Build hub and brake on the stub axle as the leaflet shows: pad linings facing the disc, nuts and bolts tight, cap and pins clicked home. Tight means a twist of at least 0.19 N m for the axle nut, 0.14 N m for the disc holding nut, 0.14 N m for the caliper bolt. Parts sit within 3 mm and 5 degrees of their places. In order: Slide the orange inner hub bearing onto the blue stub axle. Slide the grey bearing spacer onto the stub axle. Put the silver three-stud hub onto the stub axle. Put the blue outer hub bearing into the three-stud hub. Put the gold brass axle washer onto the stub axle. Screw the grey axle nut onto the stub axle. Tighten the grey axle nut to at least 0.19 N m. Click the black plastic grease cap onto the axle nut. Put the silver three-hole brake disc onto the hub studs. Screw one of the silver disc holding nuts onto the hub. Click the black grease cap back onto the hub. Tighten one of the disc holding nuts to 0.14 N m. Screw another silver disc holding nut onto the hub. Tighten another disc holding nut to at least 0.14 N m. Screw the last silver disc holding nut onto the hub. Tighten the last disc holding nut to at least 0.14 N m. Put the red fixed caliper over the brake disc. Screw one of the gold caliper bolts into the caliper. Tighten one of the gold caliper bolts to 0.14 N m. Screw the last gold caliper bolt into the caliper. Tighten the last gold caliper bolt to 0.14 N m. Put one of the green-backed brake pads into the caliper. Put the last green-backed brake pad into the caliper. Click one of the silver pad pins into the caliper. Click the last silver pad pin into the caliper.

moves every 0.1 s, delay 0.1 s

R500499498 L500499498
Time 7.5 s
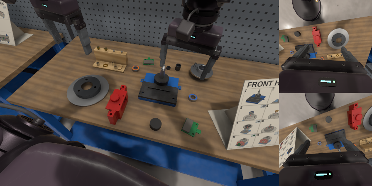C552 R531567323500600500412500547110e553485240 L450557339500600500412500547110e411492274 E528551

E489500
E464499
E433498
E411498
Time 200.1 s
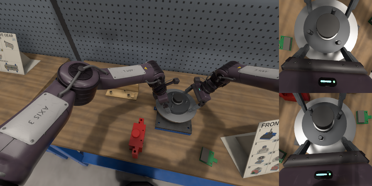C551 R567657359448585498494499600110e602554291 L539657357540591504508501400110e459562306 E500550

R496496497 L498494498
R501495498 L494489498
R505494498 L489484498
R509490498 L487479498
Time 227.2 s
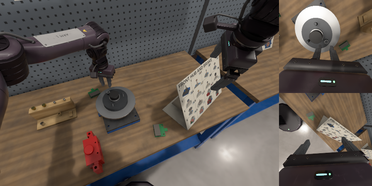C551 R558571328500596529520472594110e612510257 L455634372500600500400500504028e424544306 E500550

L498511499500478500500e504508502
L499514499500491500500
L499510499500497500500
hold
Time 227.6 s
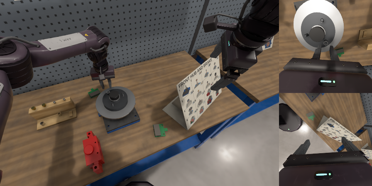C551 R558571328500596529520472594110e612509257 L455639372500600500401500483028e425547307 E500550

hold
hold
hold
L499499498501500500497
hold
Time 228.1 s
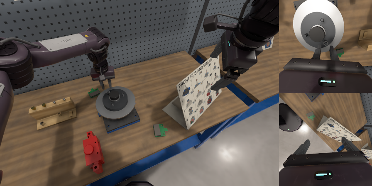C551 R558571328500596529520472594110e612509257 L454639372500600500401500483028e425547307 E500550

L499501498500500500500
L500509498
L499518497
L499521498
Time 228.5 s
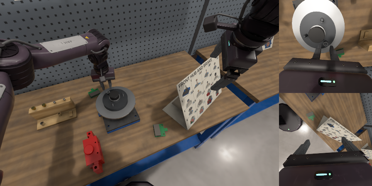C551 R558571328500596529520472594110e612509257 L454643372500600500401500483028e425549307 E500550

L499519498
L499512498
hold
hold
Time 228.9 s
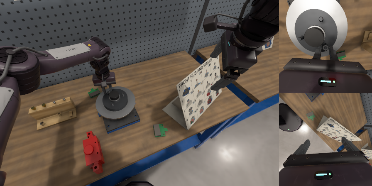C551 R558571328500596529520472594110e612509257 L454648372500600500401500483025e426552307 E500550

hold
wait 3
L500500498500500500475
hold
hold
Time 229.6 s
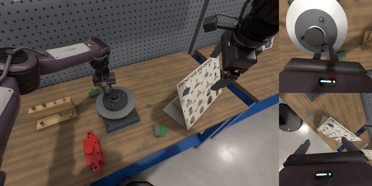C551 R558571328500596529520472594110e612509257 L454649372500600500401500483025e426552307 E500550

hold
hold
hold
L500499498500504500500
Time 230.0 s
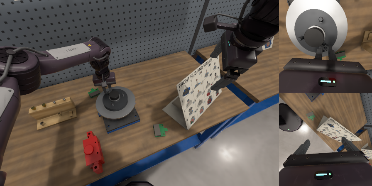C551 R558571328500596529520472594110e612509257 L454649372500600500401500483018e426552307 E500550

L500499498500524500500
L500499498500546500500e507491502
L500499498500556500500
L500499498500557500500e505496502
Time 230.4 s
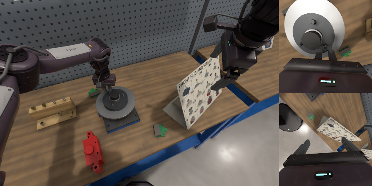C551 R558571328500596529520472594110e612510257 L454649372500600500405500530018e428549307 E500550

L500499498500557500500e505501501
L500499498500557500500e504504501
L500499498500557500500
L500499498500557500500e505503501
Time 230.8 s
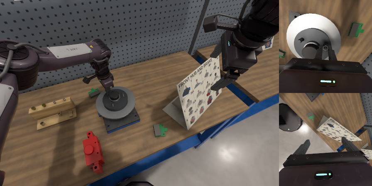C551 R558571328500596529520472594110e612509257 L454649372500600500462500592018e428548307 E500550

L500499498500557500500e502505502
L500499498500557500500e504505501
L500499498500557500500
L500499498500557500500e506500501
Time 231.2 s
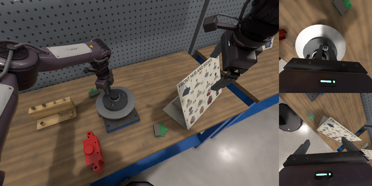C551 R558571328500596529520472594110e613510257 L454649372500600500546500589018e428548307 E500550

L500499499500557500500e504504502
L500499499500557500500e503505502
L500499499500557500500e504503502
L500499499500557500500e504502502
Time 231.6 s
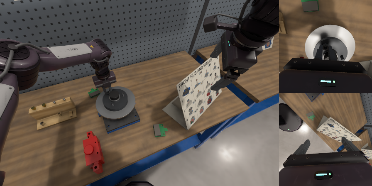C551 R558571328500596529520472594110e612510257 L454649372500600500598500521018e428548308 E500550

L500499499500557500500e504502502
L500499499500557500500e503503502
L500499499500557500500e504502502
L500499498500557500500e504501501
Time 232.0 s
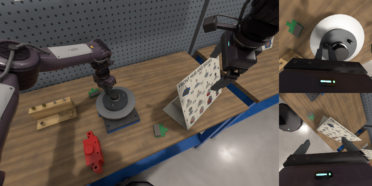C551 R558571328500596529520472594110e612509257 L454649372500600500579500439018e428548308 E500550

L500499498500557500500e504502501
L500499498500557500500e504503501
L500499498500557500500
L500499498500553500500
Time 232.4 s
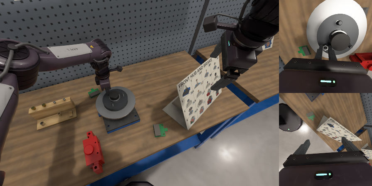C551 R558571328500596529520472594110e612509257 L454649372500600500504500400018e428547307 E500550

L500499498500533500500
L500499498500512500500
hold
hold
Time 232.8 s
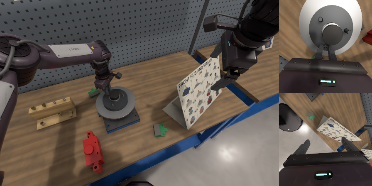C551 R558571328500596529520472594110e612509257 L454649372500600500464500407018e429545307 E500550

L500499498500499500510
L500499498500499500509
hold
hold
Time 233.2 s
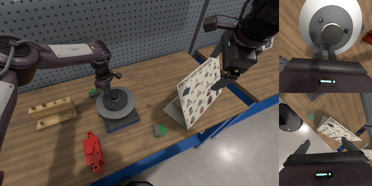C551 R558571328500596529520472594110e612509257 L454649372500600500465500406018e429545307 E500550

hold
hold
L499499499500496500500
L498496499500476500500
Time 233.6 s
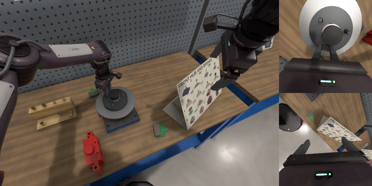C551 R558571328500596529520472594110e612510257 L454649372500600500467500406027e429545308 E500550

L498494500500455500500
L496495500500445500500
L496498499500443500500
L497500499501443500500
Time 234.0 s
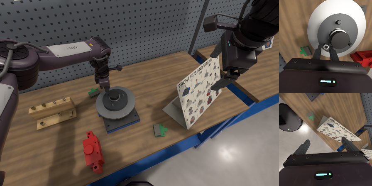C551 R558571328500596529520472594110e612510257 L454647372500600500542500409027e427550307 E500550

L499500499501443500500
L500499498500443499500
L499499498500443499500
L500499497500443500500e504507502
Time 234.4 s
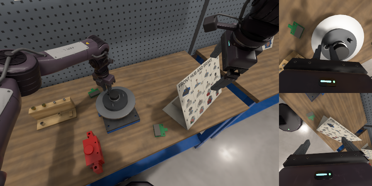C551 R558571328500596529520472594110e612510257 L453647373500600500597500474027e425555307 E500550

L502500496500443500500e504503500
L503499497500444500500e506502501
L501499497500443500500e505501500
L500499497500443500500e505500502
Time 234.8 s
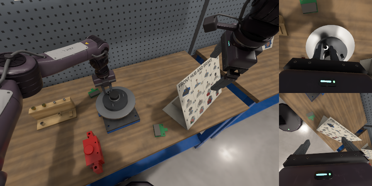C551 R558571328500596529520472594110e612510257 L455647372500600500582500557027e425556307 E500550

L499499498500443500500e505501500
L500499498500443500500e506502501
L499499499500443500500e506501500
L497499500500443500500e506502501
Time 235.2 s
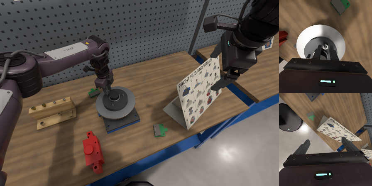C551 R558570328500596529520472594110e612509257 L454647372500600500509500600027e425555307 E500550

Re499497503 L496499500500443500500e505503501
L497499499500443499500e504502500
L498500498500443499500e504501501
L499500498500443500500
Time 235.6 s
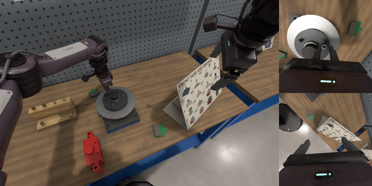C551 R558571328500596529520472594110e612509257 L453647372500600500430500571027e425555307 E500550

L500499498500443500500e505503501
L501503496500443500500e505502501
L503504496500447500500e506504501
L502503496500467500500e506503501
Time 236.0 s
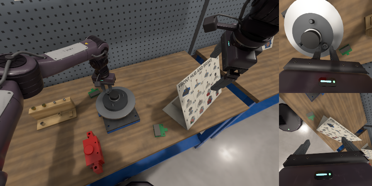C551 R558571328500596529520472594110e612510257 L454648372500600500400500494027e425557307 E500550

Le505502501
L499499498
hold
L499499498500500499500
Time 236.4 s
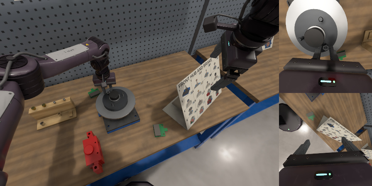C551 R558571328500596529520472594110e612510257 L454649372500600500401500484027e425557307 E500550

hold
L499500497500500500473
hold
hold
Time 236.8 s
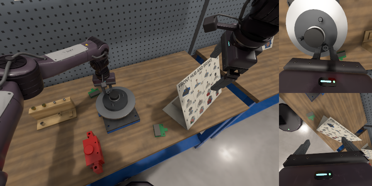C551 R558571328500596529520472594110e612509257 L454649372500600500401500484025e425557307 E500550

hold
hold
hold
L499499498500504500500
L499499498500522500500e506494501
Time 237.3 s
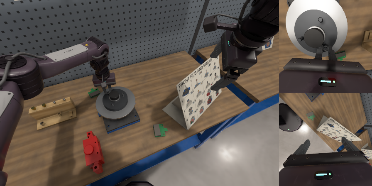C551 R558571328500596529520472594110e612509257 L454649372500600500401500485018e425557307 E500550

L499499498500541500500
L500499498500549500500
L500499498500551500500
L500499498500551500500e509490502
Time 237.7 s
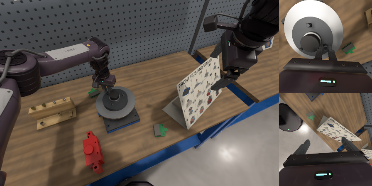C551 R558571328500596529520472594110e612509257 L454649372500600500410500544018e426553307 E500550

L500499498501551500500
L500499498501551500500
L500499498500551501500e507499502
L500499498500551501500
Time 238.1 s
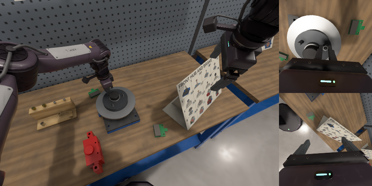C551 R558571328500596529520472594110e612510257 L454649372500600500468500595018e427549307 E500550

L500499498500551500500e504502502
L500499498500551500500e503505502
L500499498500551500500
L500499497500551500500e505501501
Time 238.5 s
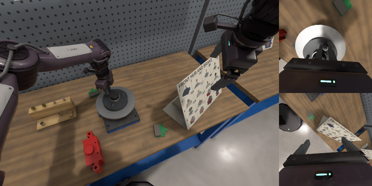C551 R558571328500596529520472594110e612509257 L454649372500600500544500590018e428548307 E500550

L500499497500551500500e503505501
L500499497500551500500e503504501
L500499497500548500500
L500499497500530500500
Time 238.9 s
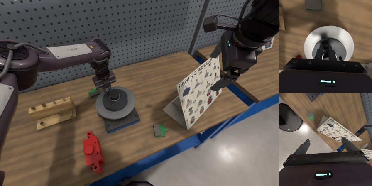C551 R558571328500596529520472594110e613509257 L454649372500600500594500533018e428548307 E500550

hold
hold
hold
L499499498500500500500
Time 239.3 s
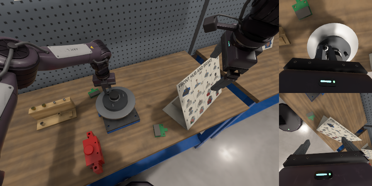C551 R558571328500596529520472594110e612510257 L454649372500600500599500516018e428547307 E500550

hold
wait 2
L499499498500499500510
L499499498500500500509
L499499498500500500500
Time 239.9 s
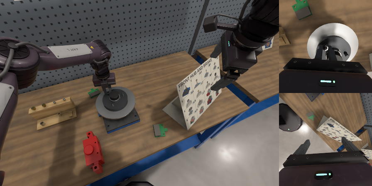C551 R558571328500596529520472594110e612510257 L454649372500600500599500516018e428547307 E500550

hold
hold
hold
L501498498500493500500
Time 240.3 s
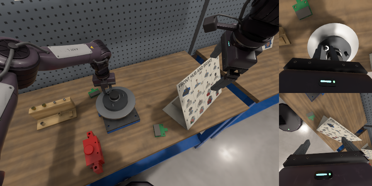C551 R558571328500596529520472594110e612510257 L454649372500600500599500516027e428547307 E500550

L501495497500475499500e498511500
L500494497500460499500
L497498497500454500500
L498501498500454500500
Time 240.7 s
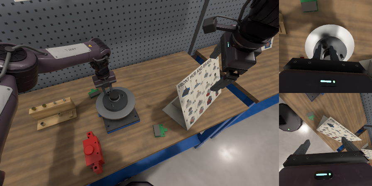C551 R558572328500596529520472594110e612510257 L454648372500600500583500556027e425552307 E500550

L499503499500455500500
L499504499500462500500
L500502498500480500500
hold
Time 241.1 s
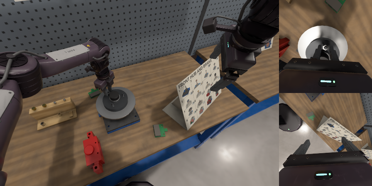C551 R558572328500596529520472594110e612510257 L454650372500600500536500593027e425556307 E500550

L499499497500500500500
hold
hold
hold
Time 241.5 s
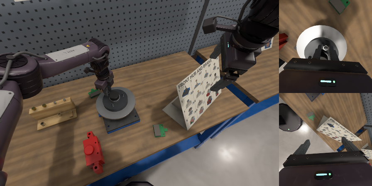C551 R558572328500596529520472594110e613510257 L454650372500600500535500594027e425556307 E500550

L500499498500500500473
hold
hold
L499499498
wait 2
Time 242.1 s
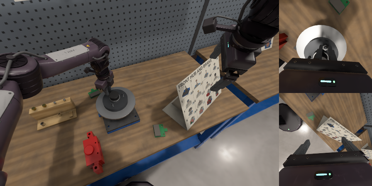C551 R558572328500596529520472594110e612510257 L454650372500600500535500594019e425556307 E500550

L499499497500508500500e505497502
L499499497500527500500
L499499497500542500500
L499499497500548500500
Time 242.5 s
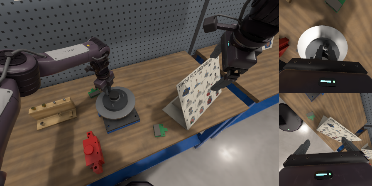C551 R558571328500596529520472594110e612509257 L454649371500600501559500581018e425553307 E500550

L499499498500541500500
L499499498500523500500
hold
hold
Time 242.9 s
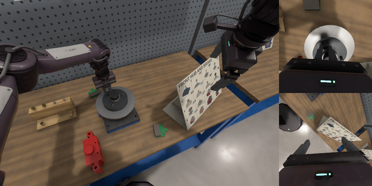C551 R558571328500596529520472594110e612510257 L454649372500600500589500545018e426551307 E500550

L499499498500500500510
L499499498500500500507
hold
hold
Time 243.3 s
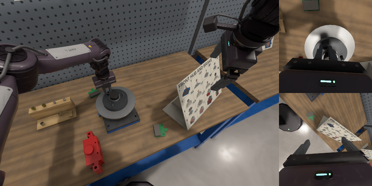C551 R558571328500596529520472594110e612510257 L454649372500600500589500545028e426551307 E500550

L499499498500498500500
L500497498500484500500
L500495498500466500500
L499496498500457500500
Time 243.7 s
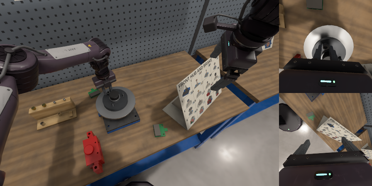C551 R558571328500596529520472594110e612510257 L454648371500600500575500566025e425552307 E500550

L499498498500455500500e503508501
L499499498500454500500
L499499499500456500500
L499504498500471500500
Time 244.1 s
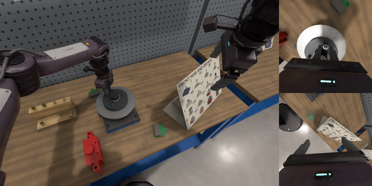C551 R558571328500596529520472594110e612509257 L454647372500600500516500599025e425555307 E500550

L499509498500488500500
L500507498
hold
hold
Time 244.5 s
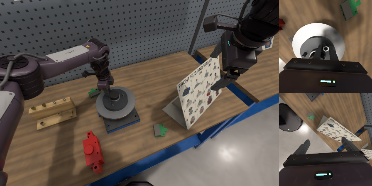C551 R558571328500596529520472594110e612509257 L454650371500600500505500600025e425557307 E500550

L499499498
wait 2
L500500499
L500500499500500500475
hold
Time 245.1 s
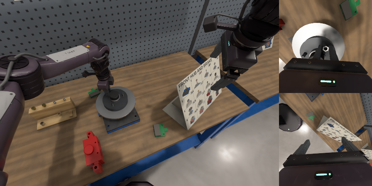C551 R558571328500596529520472594110e612509257 L454651372500600500505500600025e426557307 E500550

hold
hold
hold
hold
L499499498500509500500
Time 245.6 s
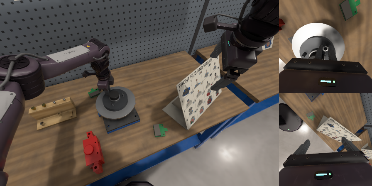C551 R558571328500596529520472594110e612509257 L454651372500600500505500600019e426557307 E500550

L499499498500529500500
L499499498500545500500
L499499498500551500500e507490502
L499499498500551500500
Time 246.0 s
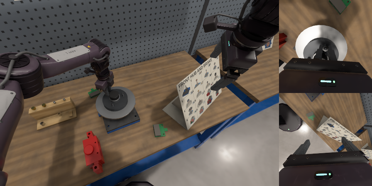C551 R558571328500596529520472594110e612510257 L454651372500600500552500585019e426554307 E500550

L499499498500552500500
L499499498500544500500
L499499498500523500500
hold
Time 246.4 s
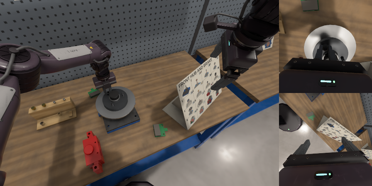C551 R558570328500596529520472594110e612509257 L454650372500600500594500533019e427550307 E500550

hold
L500499498500500500510
L500499498500500500507
hold
L499499498
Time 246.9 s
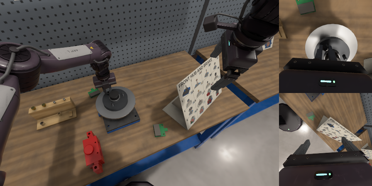C551 R558570328500596529520472594110e612509257 L455650372500600500595500532028e428550307 E500550

L499499498500499500500
L499499498500484500500
L499499499500466500500
L499500499500457500500
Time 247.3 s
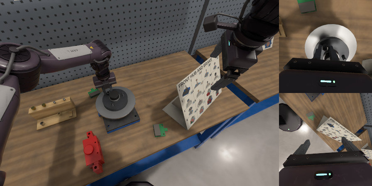C551 R558571328500596529520472594110e612509257 L454650372500600500588500548026e427552307 E500550

L499500498500454500500
L499500497500454500500e502509500
L499499498500456500500
L500499498500470500500
